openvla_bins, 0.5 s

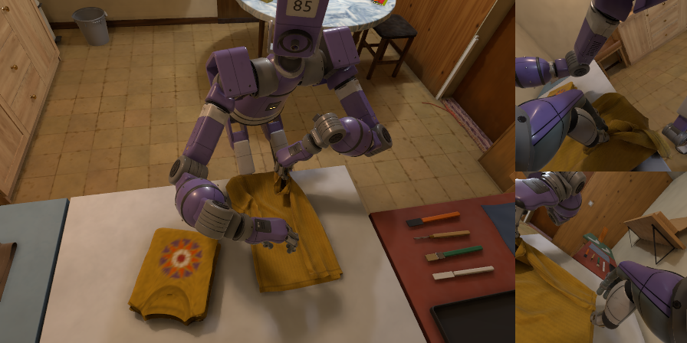R 56 190 814, 27 63 73, 96 -25 -14, 33, tips 15 23 124, 21 70 126, 4 71 125, -12 70 122. L 89 -4 1018, -7 59 80, 97 -14 18, 0, tips 15 -38 125, 20 -51 126, 4 -50 126, -13 -47 122. Base. Camera 1695, 5 -62 -79

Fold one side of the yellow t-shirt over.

128 128 128 128 128 128 86 128 128 128 128 128 128 128 128 128 128 128 128 158 112 118 128 128 128 0 128 128 128 128 128 128 128 128 128 128 128 128 128 128 128
